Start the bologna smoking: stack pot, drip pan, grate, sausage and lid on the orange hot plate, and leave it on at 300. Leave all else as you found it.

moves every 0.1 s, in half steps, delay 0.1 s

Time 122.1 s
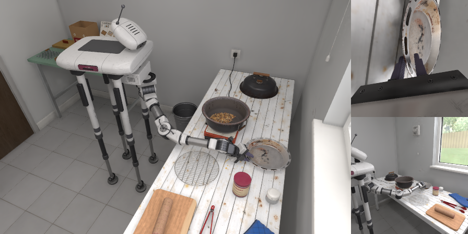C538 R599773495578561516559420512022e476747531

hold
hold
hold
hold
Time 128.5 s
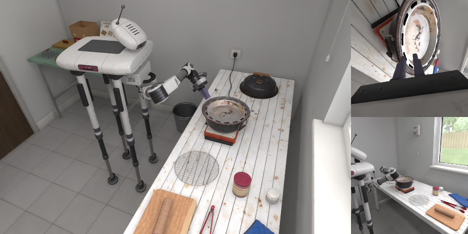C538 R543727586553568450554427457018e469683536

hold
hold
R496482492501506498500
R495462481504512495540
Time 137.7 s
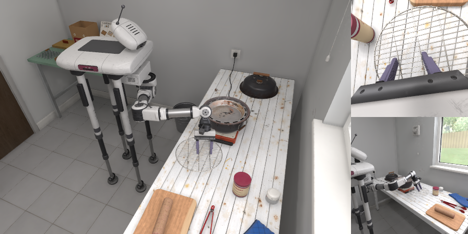C538 R530743486498588452400499502061e442702525

R541416552500468500500
R548428562500468500500
R552440571500468500500
R553454579500468500500e531486506
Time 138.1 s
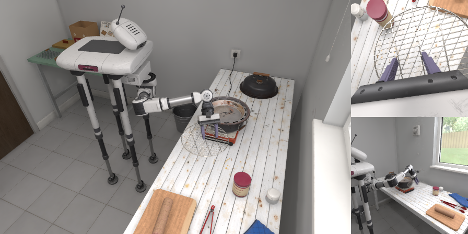C538 R540727499511588453403500477061e446695527

R556464584500468500500
R558478588500468500500
R556486591500470500500
R554494593500470500500
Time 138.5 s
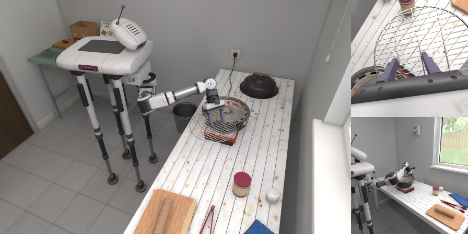C538 R553722518521588457411500455061e454693528

R553500595500468500500
R550504595500468500500
R546508597500468500500
R545512598500468500500
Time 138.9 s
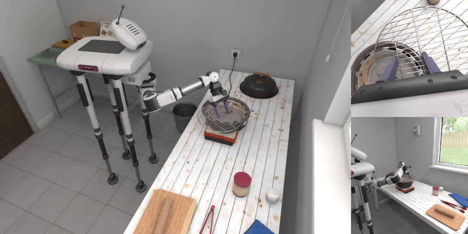C538 R564723539531588463424500435061e463693530

R542514599500468500500
R538514598500468500500
R532512596500470500500
R523504578500476500500
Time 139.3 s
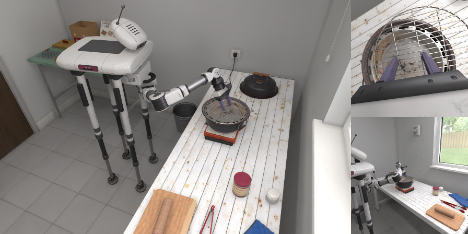C538 R571726558538588471440499420061e470693532

R514498557500482500500
R506496528500490500500
R501498508
R500498500
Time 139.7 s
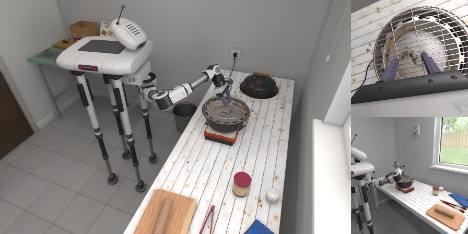C538 R574726568541588475449499414061e476694534

R500498500500500500500
R500500500
R500512503e502510497
R501524506497500500500e505514496
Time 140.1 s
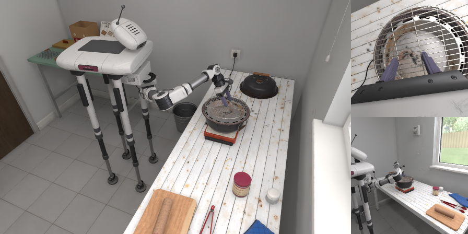C538 R574727568541588476449500414061e476694534

R501530506
R499528504
R500522500
R498518499500500500510
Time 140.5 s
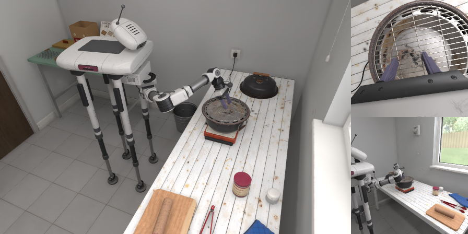C538 R574733569541588475449499414061e477697533

R498512499
R500504500
hold
hold
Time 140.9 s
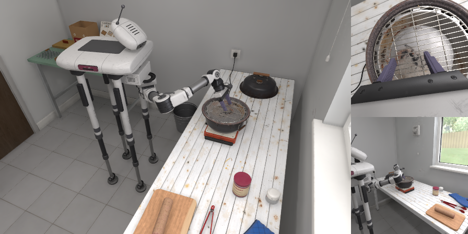C538 R574734569541588475449499414071e477698533

hold
R496478502
R490458497498500499504
R475460463498506499500
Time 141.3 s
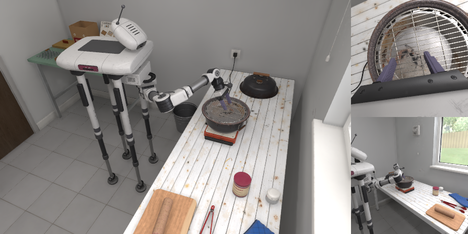C538 R574731569541588474449499414075e477697533

R462474425497512500500
R457484403496518499500
R452492399494522498500
R452498399494522498500
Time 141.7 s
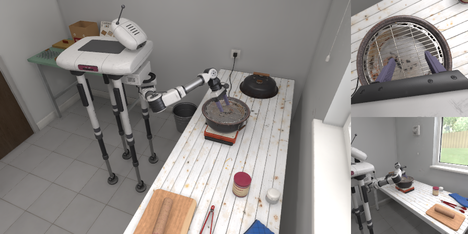C538 R566726553539586468441497420075e467694530

R452500399494522498500
R450504398494522498500
R449506399494522498500
R448506401495524496500e446516491
